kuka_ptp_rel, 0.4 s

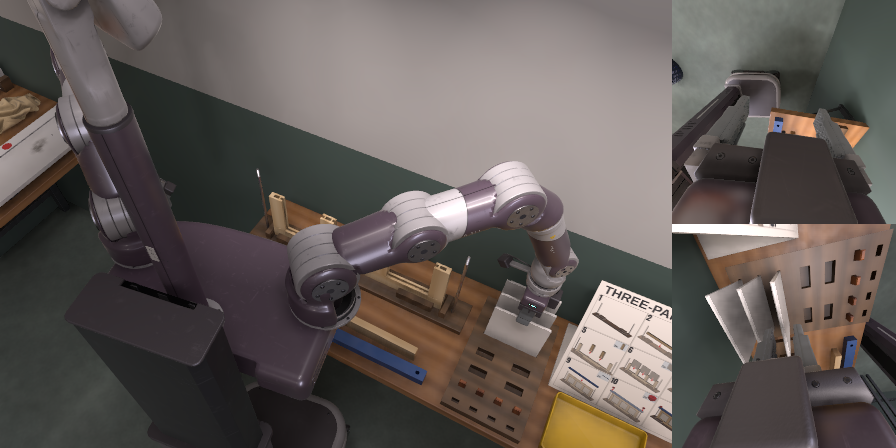R joints 57 73 -6 86 1 28 42, 318 -576 174, 0 1 -100, -99 17 0, 28. L joints 41 26 48 103 0 4 39, 271 372 204, -1 -1 -100, 99 -17 -1, 94. Torso joints 901. Base. Camera -400 -393 1276, 58 22 -78, 34 -94 -2

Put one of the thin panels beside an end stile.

R: PTP_REL {A1 -0.01, A2 0.19, A3 0.03, A4 -0.18, A5 0.00, A6 -0.04, A7 0.02}
L: PTP_REL {A1 -0.04, A2 0.32, A3 -0.56, A4 0.42, A5 -0.05, A6 -0.19, A7 0.09}
